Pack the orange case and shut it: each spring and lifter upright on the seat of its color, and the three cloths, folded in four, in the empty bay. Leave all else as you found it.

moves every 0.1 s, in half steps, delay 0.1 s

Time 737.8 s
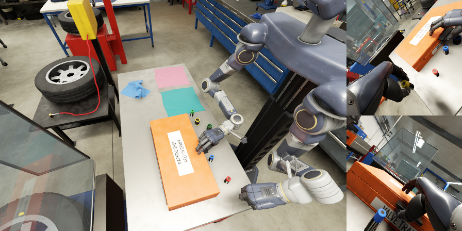C550 R536681338440571463439430464052t515514624i523582626m506581625r490540566l479539560e559663442 L571665282499600500600501495012t515470624i524442625m507442625r490457556l478458551e621671317

L527576531500508500500e468488619
L518570522e484484592
Rt499502501 L513562513e496486563
L508548506e496488540
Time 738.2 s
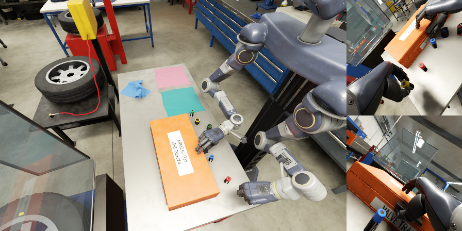C550 R535681338440571463439430464053t515514624i523582626m506581625r490540566l479539560e559663442 L575681287499600500600501490012t515470624i524442625m507442625r490457556l478458551e614669343

Rt499501501 L505534504e496492525
L502516501e497496510
Rt499502500 L502504501498500499500
hold
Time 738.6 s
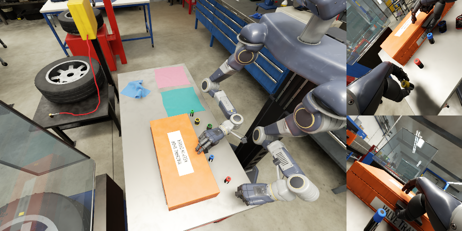C550 R535681338440571463439430464054t515512625i523582626m506581625r490540566l479539560e559663442 L576688288499600500600501490012t515470624i524442625m507442625r490457556l478458551e614667349

Rt499502499
hold
L500500500
L501504498
Rt498500500 L503508500
L502512501
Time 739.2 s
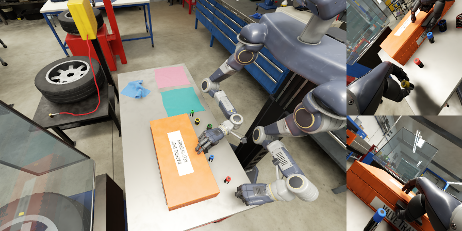C550 R535681338440571463439430464053t515513624i523582626m506581625r490540566l479539560e559663442 L576688288500600499599500490012t515470624i524442625m507442625r490457556l478458551e614667349

L502514501
Rt499500500 L503512502
L503508502
L502506501
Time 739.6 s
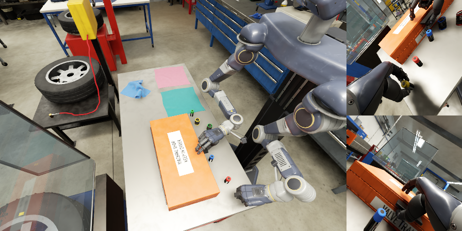C550 R535681338440571463439430463054t514513624i523582626m506581625r490540566l479539560e559663442 L576691288500600500600500490012t515470624i524442625m507442625r490457556l478458551e614666351

hold
Rt501500500
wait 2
Lt502489497i498507497m500504498
Lt500499500i500501500m500501500
